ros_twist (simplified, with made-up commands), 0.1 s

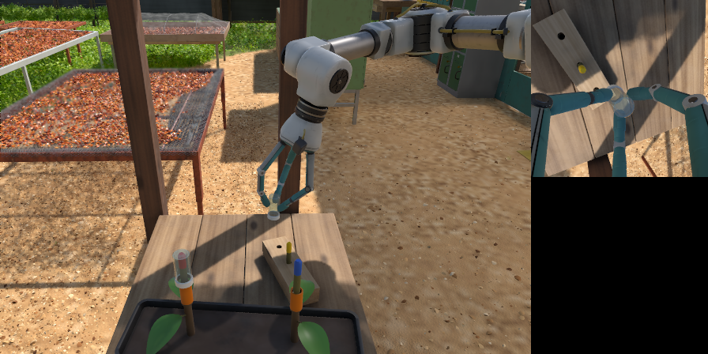R 523 -348 935, 31 -2 -95, 70 -68 24, 21, tips 0 -16 199, 15 8 199, -15 9 199. Base. Camera 595 392 1390, -6 -88 -47, -100 7 0

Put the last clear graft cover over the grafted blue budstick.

twist: {linear: {x: -0.001, y: 0.205, z: 0.110}, angular: {x: -0.01, y: 0.07, z: 0.28}}
gripper: {position: 0.006}
thumb: {thumb_x: 0.000, thumb_y: 0.000, thumb_z: 0.000}
index: {index_x: 0.000, index_y: 0.000, index_z: 0.000}
middle: {middle_x: 0.000, middle_y: 0.000, middle_z: 0.000}
cmd_vel: {linear: {x: 0.000, y: 0.000}, angular: {z: 0.00}}
